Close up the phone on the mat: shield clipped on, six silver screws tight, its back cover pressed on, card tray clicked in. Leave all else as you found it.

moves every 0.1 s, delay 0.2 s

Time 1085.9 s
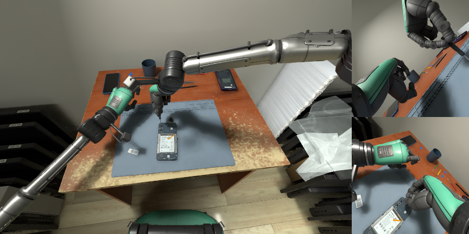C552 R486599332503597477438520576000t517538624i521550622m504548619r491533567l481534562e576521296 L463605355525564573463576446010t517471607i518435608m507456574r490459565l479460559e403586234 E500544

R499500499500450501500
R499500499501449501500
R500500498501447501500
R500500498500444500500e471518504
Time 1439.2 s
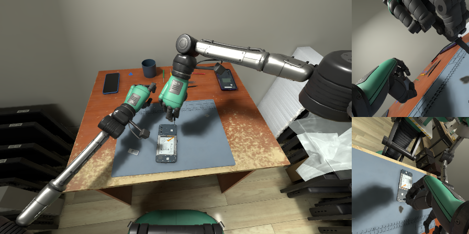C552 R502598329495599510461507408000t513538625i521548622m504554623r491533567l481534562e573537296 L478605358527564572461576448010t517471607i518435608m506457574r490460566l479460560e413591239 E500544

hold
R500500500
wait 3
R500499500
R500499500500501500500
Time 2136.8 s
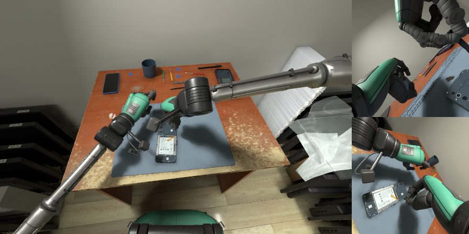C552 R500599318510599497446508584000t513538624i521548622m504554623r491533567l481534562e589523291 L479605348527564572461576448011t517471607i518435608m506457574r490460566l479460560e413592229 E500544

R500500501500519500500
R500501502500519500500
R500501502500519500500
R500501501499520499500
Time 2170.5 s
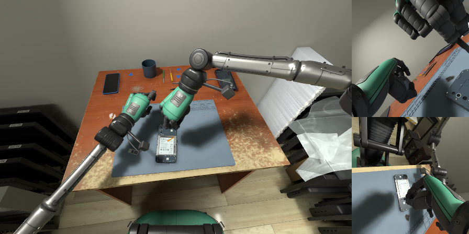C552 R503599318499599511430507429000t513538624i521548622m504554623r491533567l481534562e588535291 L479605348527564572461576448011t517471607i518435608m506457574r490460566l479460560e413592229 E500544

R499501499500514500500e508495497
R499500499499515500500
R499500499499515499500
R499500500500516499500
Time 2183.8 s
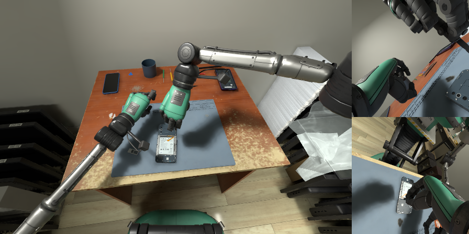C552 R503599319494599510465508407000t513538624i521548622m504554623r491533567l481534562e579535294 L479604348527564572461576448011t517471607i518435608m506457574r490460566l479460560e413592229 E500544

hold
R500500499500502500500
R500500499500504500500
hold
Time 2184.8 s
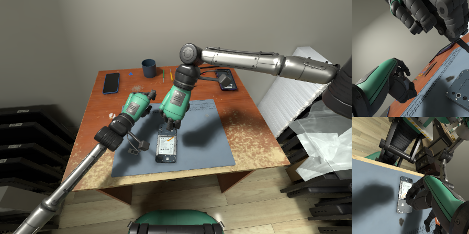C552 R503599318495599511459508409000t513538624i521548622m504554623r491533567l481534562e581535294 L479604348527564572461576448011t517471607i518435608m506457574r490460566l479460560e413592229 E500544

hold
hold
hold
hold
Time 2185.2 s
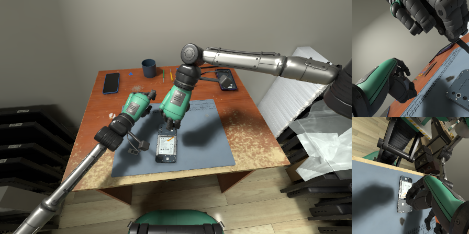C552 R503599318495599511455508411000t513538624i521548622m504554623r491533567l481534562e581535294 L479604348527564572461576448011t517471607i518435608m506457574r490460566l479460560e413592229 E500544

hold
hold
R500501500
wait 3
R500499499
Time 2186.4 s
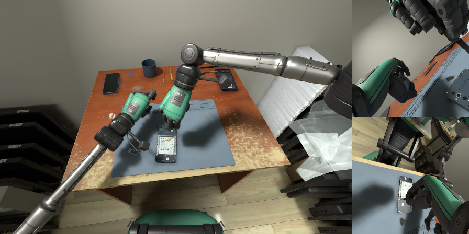C552 R503599318495599511455508411000t513538624i521548622m504554623r491533567l481534562e582535294 L479604348527564572461576448011t517471607i518435608m506457574r490460566l479460560e413592229 E500544

R500500500500503500500
hold
hold
hold
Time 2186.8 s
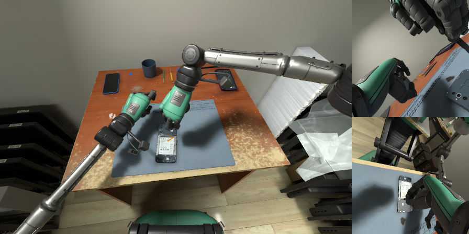C552 R503599318496599511451508413000t513538624i521548622m504554623r491533567l481534562e582534293 L479605348527564572461576448011t517471607i518435608m506457574r490460566l479460560e413592229 E500544

R500499499500502500500
R500499499500503500500
R501500500500503500500
R500500500
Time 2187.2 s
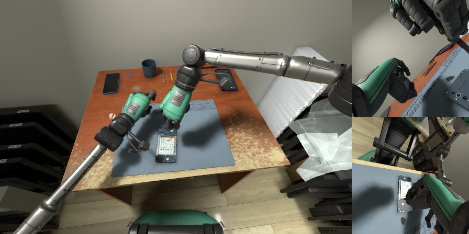C552 R503599318496599511448508415000t513538624i521548622m504554623r491533567l481534562e583534293 L479605348527564572461576448011t517471607i518435608m506457574r490460566l479460560e413592229 E500544

hold
hold
hold
R500500499500502500500
R500500499500503500500
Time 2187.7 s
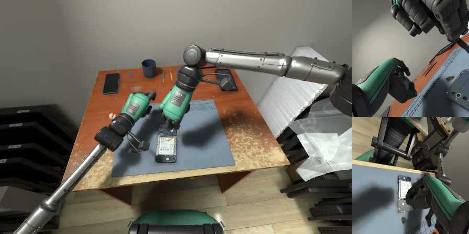C552 R503599318496599511448507415000t513538624i521548622m504554623r491533567l481534562e583534293 L479605348527564572461576448011t517471607i518435608m506457574r490460566l479460560e413592229 E500544

R500500500500503500500
R500499500
hold
hold
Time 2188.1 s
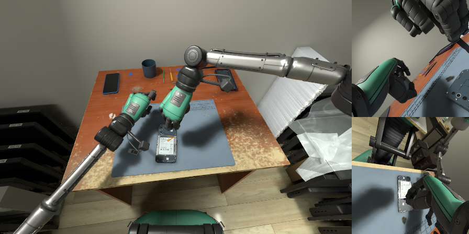C552 R503599318497599511445507417000t513538624i521548622m504554623r491533567l481534562e584534293 L479605348527564572461576448011t517471607i518435608m506457574r490460566l479460560e413592229 E500544

R500500500500502500500
R500500500500504500500
hold
hold
R500499499500502500500
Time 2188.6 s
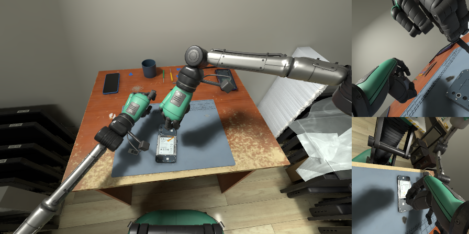C552 R503599318497599511442507419000t513538624i521548622m504554623r491533567l481534562e585534293 L479605348527564572461576448011t517471607i518435608m506457574r490460566l479460560e413592229 E500544

R500499499500503500500
R500500500500503500500
R500500500
hold
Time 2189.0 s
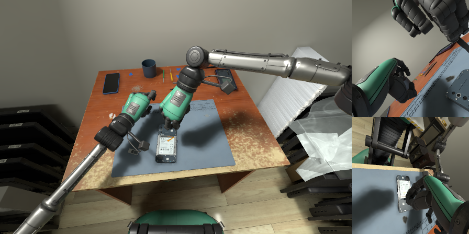C552 R503599318497599511440507421000t513538624i521548622m504554623r491533567l481534562e585534292 L479605348527564572461576448011t517471607i518435608m506457574r490460566l479460560e413592229 E500544

hold
R500500500
R500501500
hold
hold
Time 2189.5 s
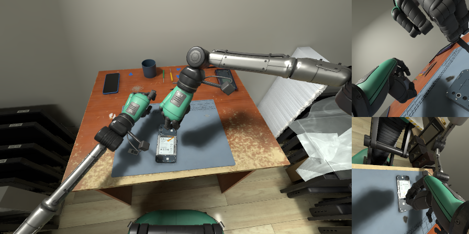C552 R503599318498599511439507421000t513538624i521548622m504554623r491533567l481534562e585534292 L479605348527564572461576448011t517471607i518435608m506457574r490460566l479460560e413592229 E500544

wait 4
R501501500
R501501500500503500500
R500501500500508500500
R499500499500512500500
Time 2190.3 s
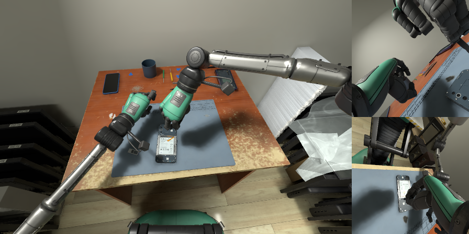C552 R503599318498599511438507422000t513538624i521548622m504554623r491533567l481534562e586534292 L479605348527564572461576448011t517471607i518435608m506457574r490460566l479460560e413592229 E500544

R499500499500514500500
R499501499499515499500e508495497
R499501500499515499500
R499501500500516500500
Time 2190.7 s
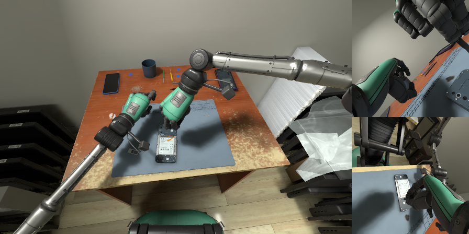C552 R503599318499599512427507432000t513538624i521548622m504554623r491533567l481534562e589534291 L479605348527564572461576448011t517471607i518435608m506457574r490460566l479460560e413592229 E500544

R499500499500515500500
R500500499500513500500
R500501500500510500500
R499501500500506500500
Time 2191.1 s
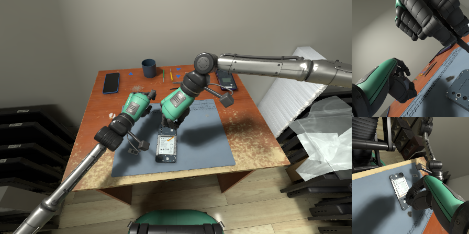C552 R503599317503599511414508449000t513538624i521548622m504554623r491533567l481534562e592532289 L479604348527564572461576448011t517471607i518435608m506457574r490460566l479460560e413592229 E500544

hold
hold
hold
R500501499500504500500
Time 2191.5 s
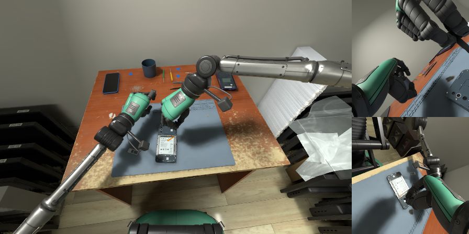C552 R502599318503599511411508456000t513538624i521548622m504554623r491533567l481534562e593532289 L479604348527564572461576448011t517471607i518435608m506457574r490460566l479460560e413592229 E500544

R500501499500509500500
R499500500500514500500
R498500500499517500500e505491497
R498501500499519500500
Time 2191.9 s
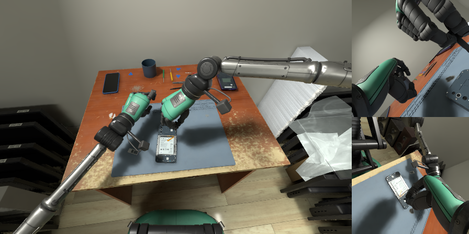C552 R502599317505599510405508469000t513538624i521548622m504554623r491533567l481534562e594531288 L479604348527564572461576448011t517471607i518435608m506457574r490460566l479460560e413592229 E500544

R499501500500520500500
R499501500500520500500
R499500500500519500500
R498500500500519500500
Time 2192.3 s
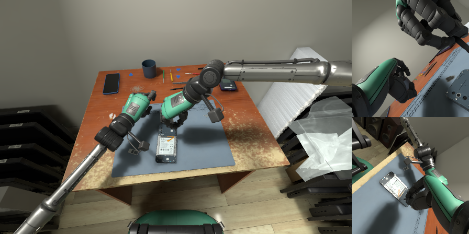C552 R502600317507599508401508492000t513538624i521548622m504554623r491533567l481534562e596528287 L479605348527564572461576448011t517471607i518435608m506457574r490460566l479460560e413592229 E500544

R498501500500519499500e499489501
R498500500500519499500
R499501501500519500500
R499501501500516500500
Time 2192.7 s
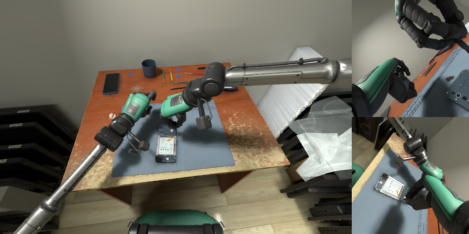C552 R501599317510599506402508519000t513538624i521548622m504554623r491533567l481534562e596524287 L479605348527564572461576448011t517471607i518435608m506457574r490460566l479460560e413593229 E500544

R500501501500513500500
R499500500500508500500
hold
R500501500
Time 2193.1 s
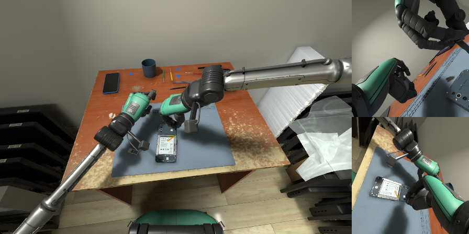C552 R501599317510599504407508536000t513538624i521548622m504554623r491533567l481534562e596523287 L479604348527564572461576448011t517471607i518435608m506457574r490460566l479460560e413592229 E500544

hold
hold
R500500500500504499500
R500501500499509499500
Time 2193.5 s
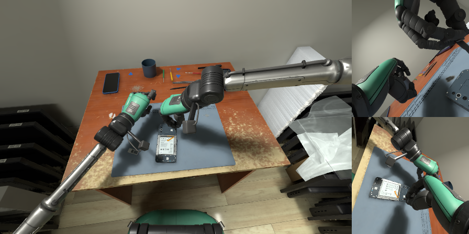C552 R501599317510599504408508537000t513538624i521548622m504554623r491533567l481534562e596523287 L479604348527564572461576448011t517471607i518435608m506457574r490460566l479460560e413592229 E500544

R499501500499514500500
R499501501500517500500
R499501501500519500500e495501503
R500501501500520500500
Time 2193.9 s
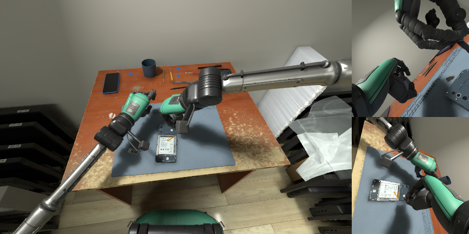C552 R500599318511599502415509552000t513538624i521548622m504554623r491533567l481534562e595524288 L479604348527564572461576448011t517471607i518435608m506457574r490460566l479460560e413592229 E500544

R500500501500520500500
R499501501499520500500
R499501501499519499500
R499501501500519499500
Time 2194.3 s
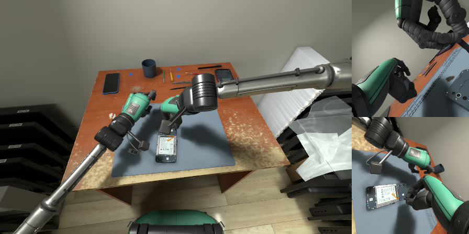C552 R500599318511599498435509575000t513538624i521548622m504554623r491533567l481534562e593525289 L479605348527564572461576448011t517471607i518435608m506457574r490460566l479460560e413592229 E500544

R500501501500519499500e489501506
R500501501500519500500
R500501501500517500500
R500501501500513500500
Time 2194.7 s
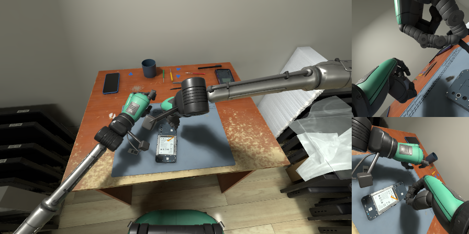C552 R500599318511599495454509588000t513538624i521548622m504554623r491533567l481534562e589526291 L479605348527564572461576448011t517471607i518435608m506457574r490460566l479460560e413592229 E500544

R500501501499508499500
hold
hold
R500501500500504500500
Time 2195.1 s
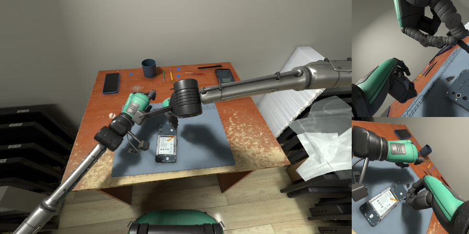C552 R500599319510599493466510593000t513538624i521548622m504554623r491533567l481534562e586527292 L479604348527564572461576448011t517471607i518435608m506457574r490460566l479460560e413592229 E500544

R500501500500509500500
R500501500500514500500
R500501501500517500500
R501501501500519500500e486501505
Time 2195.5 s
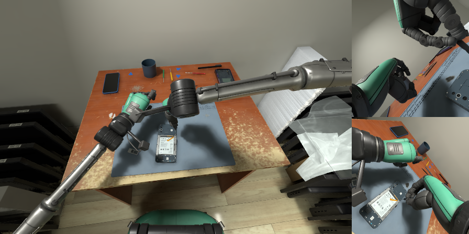C552 R500599319509599493476510597000t513538624i521548622m504554623r491533567l481534562e584527293 L479604348527564572461576448011t517471607i518435608m506457574r490460566l479460560e413592229 E500544

R501501501499519499500
R501501501499519499500
R500501501499520499500
R501501501500520500500
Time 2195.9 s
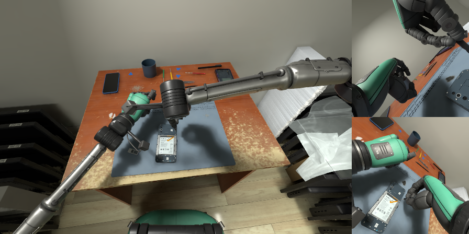C552 R500599320507599490502510599000t513538624i521548622m504554623r491533567l481534562e579528295 L479604348527564572461576448011t517471607i518435608m506457574r490460566l479460560e413592229 E500544

R501501501500520500500
R501501501499519500500
R501501501499519499500e486503503
R501501501499516499500
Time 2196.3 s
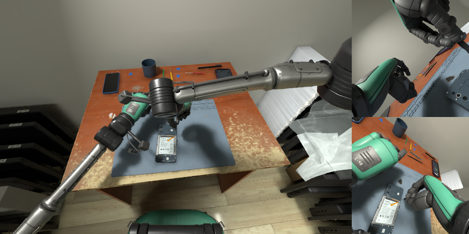C552 R500599320504599488529510595000t513538624i521548622m504554623r491533567l481534562e574531296 L479604348527564572461576448011t517471607i518435608m506457574r490460566l479460560e413592229 E500544

R500501500499513499500
R500501500499508500500
R500501500500503500500
hold
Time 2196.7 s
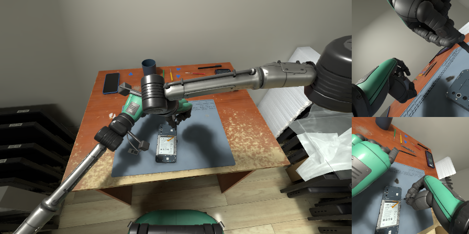C552 R500599320503599487546510588000t513538624i521548622m504554623r491533567l481534562e571532297 L479604348527564572461576448011t517471607i518435608m506457574r490460566l479460560e413592229 E500544

hold
R501501500500504500500
R501501500500508500500
R501501500499513500500
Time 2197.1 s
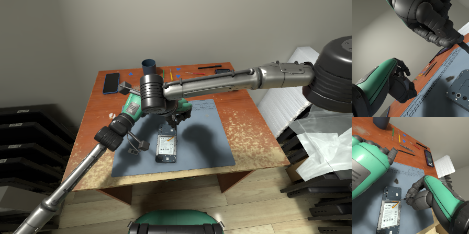C552 R500599321502599488549510586000t513538624i521548622m504554623r491533567l481534562e570532297 L479604348527564572461576448011t517471607i518435608m506457574r490460566l479460560e413592229 E500544

R501501500499515500500
R501501500499517500500e489497502
R501501500499517499500e487491502
R501501500500517499500
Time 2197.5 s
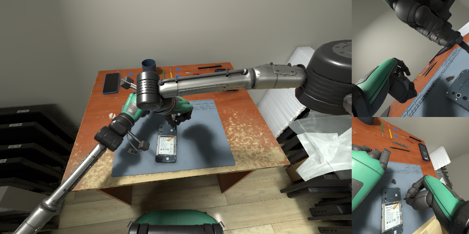C552 R501599321500599487564511576000t513538624i521548622m504554623r491533567l481534562e567533297 L479604348527564572461576448011t517471607i518435608m506457574r490460566l479460560e413592229 E500544

R501501500500517500500
R501501500499518500500e492504501
R501501500499517500500e491498501
R501501501499515500500e492493501
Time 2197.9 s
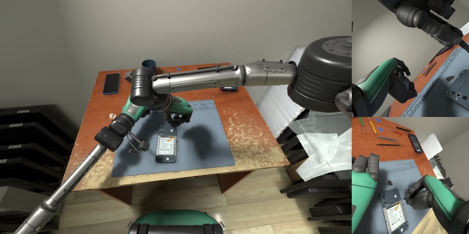C552 R501600321497599487581510558000t513538624i521548622m504554623r491533567l481534562e563533298 L479605348527564572461576448011t517471607i518435608m506457574r490460566l479460560e413592229 E500544

R501501500500511500500
R501501500500507500500
hold
hold
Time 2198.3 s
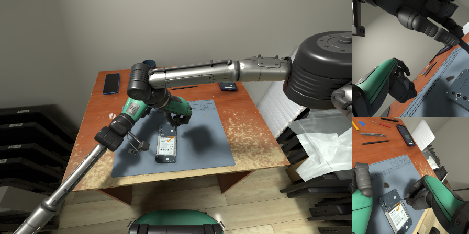C552 R501600321495599488589510544000t513538624i521548622m504554623r491533567l481534562e561531298 L479605348527564572461576448011t517471607i518435608m506457574r490460566l479460560e413592229 E500544

hold
R499500500500500500500
R499499500
R500498500500497500500
R500497500500492500500
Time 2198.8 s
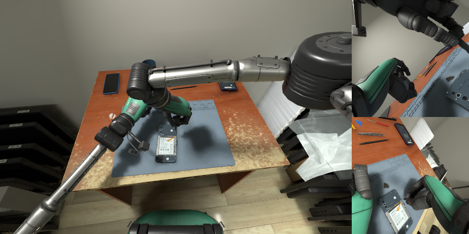C552 R501600321495599488590510543000t513538624i521548622m504554623r491533567l481534562e561531298 L479605348527564572461576448011t517471607i518435608m506457574r490460566l479460560e413592229 E500544

R499498499500481500500
R498498498500470500500e511488500
R497499498501458501500
R497499498501449501500e527483496
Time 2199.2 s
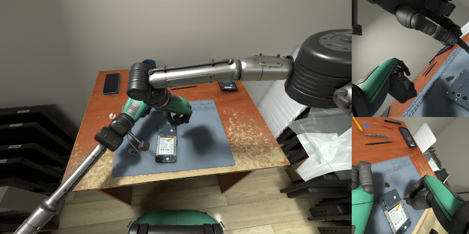C552 R501599321497599487581510558000t513538624i521548622m504554623r491533567l481534562e563529298 L479605348527564572461576448011t517471607i518435608m506457574r490460566l479460560e413592229 E500544

R498499497501444501500
R499499496501443500500e537485491
R499500495501443501500e538488489
R499499496501443501500e540489486
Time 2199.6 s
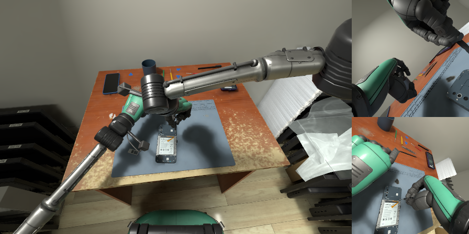C552 R500599320505599488523510597000t513538624i521548622m504554623r491533567l481534562e575523296 L479605348527564572461576448011t517471607i518435608m506457574r490460566l479460560e413592229 E500544

R500500495500442501500e539492484
R502499496500443501500e533492484
R503500496500448501500e525492487
R502499498500453501500e514487491
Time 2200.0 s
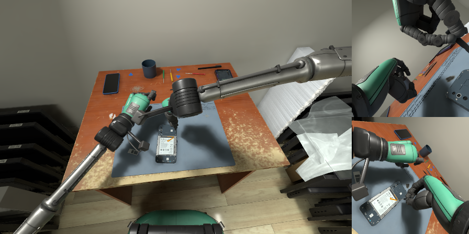C552 R500599318512599496447510584000t513538624i521548622m504554623r491533567l481534562e589519290 L479605348527564572461576448011t517471607i518435608m506457574r490460566l479460560e413592229 E500544

R502500499500457501500e507486494
R502499500501459502500
R502499500500461502500e507514498
R503500500500460501500e509537499
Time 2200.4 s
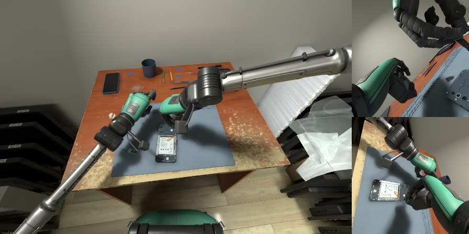C553 R501598317511599504407509535000t513538624i521548622m504554623r491533567l481534562e593514287 L479604348527564572461576448011t517471607i518435608m506457574r490460566l479460560e413592229 E500544

R504500501500456501500e504547501
R505501501500451501500
R504500501501446501500
R503499501501443501500
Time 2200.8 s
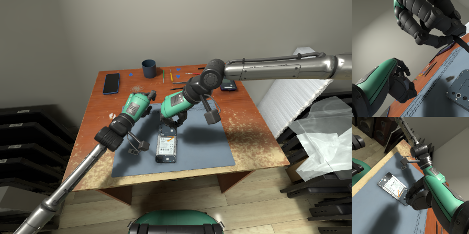C552 R502599318506599509403508478000t513538624i521548622m504554623r491533567l481534562e594530288 L479605348527564572461576448011t517471607i518435608m506457574r490460566l479460560e413593229 E500544

R502500501501442500500e464508516
R502500502501444500500
R502500503501452500500
R501500503501463500500e471499509
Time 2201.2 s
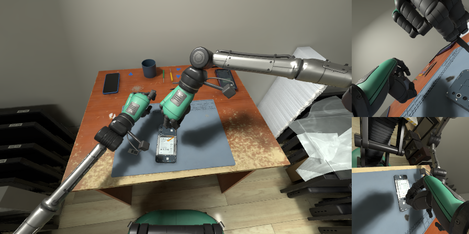C552 R503599318496599511446507416000t513538624i521548622m504554623r491533567l481534562e582534294 L479605348527564572461576448011t517471607i518435608m506457574r490460566l479460560e413592229 E500544

R501500502
R500500500501496499500
R501502499500505499500
R500501499500507499500
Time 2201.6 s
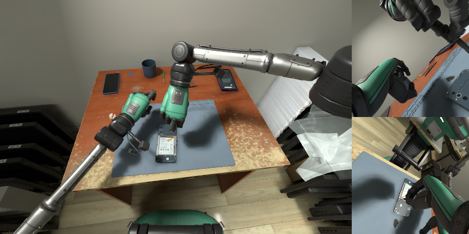C552 R503599319492599509485507401000t513538624i521548622m504554623r491533567l481534562e575534296 L479605348527564572461576448011t517471607i518435608m506457574r490460566l479460560e413592229 E500544

R500500500
hold
hold
hold
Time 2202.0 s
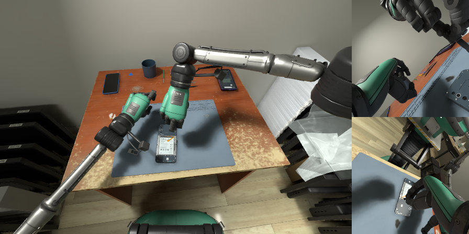C552 R503599319493599509478508403000t513538624i521548622m504554623r491533567l481534562e576534295 L479605348527564572461576448011t517471607i518435608m506457574r490460566l479460560e413592229 E500544

R500500500500502500500
R500500500500504500500
hold
hold
